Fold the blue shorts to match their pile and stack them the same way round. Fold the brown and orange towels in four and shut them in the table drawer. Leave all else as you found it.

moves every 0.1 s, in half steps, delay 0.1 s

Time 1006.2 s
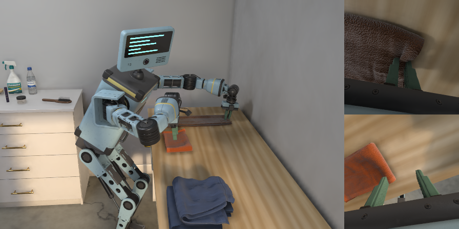C523 R508706666510599502490503401059e477665594 L600736797485599498598515510011e534675814

L496504499499500504495
L498504500500500502495
L498506500502500502495
hold
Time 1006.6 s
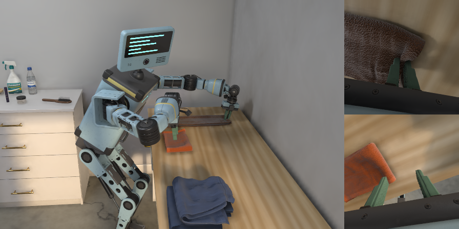C523 R508706666510599502490503401059e477665594 L600736797482598498598518510010e534675812

L498504502500500500500
hold
hold
hold
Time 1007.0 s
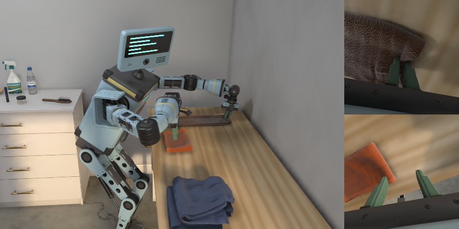C523 R508706666510599502490503401059e477665594 L600736797482598498598518510010e534675813

L494488501500500498500
L486470500501500494500
L484460500501500492500
L482458497501500492500
